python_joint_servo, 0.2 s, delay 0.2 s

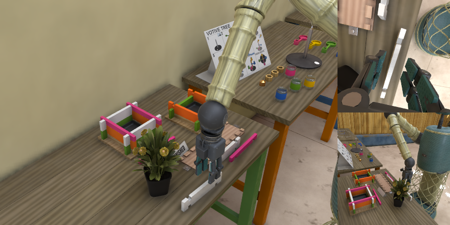R joints 123 5 48 117 -70 -45 15, 548 103 93, 0 -1 -100, -97 24 0, 42. Torso joints 649. Base. Camera 224 890 911, 43 -70 -57, -85 -52 0
arm.servo_j([2.146, 0.086, 0.839, 2.048, -1.220, -0.785, 0.261])
arm.gripper.move(0.042)
torso.move(0.649)
base.move(0.000, 0.000, 0.000)

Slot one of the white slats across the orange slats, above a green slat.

arm.servo_j([2.130, 0.086, 0.838, 2.045, -1.230, -0.778, 0.253])
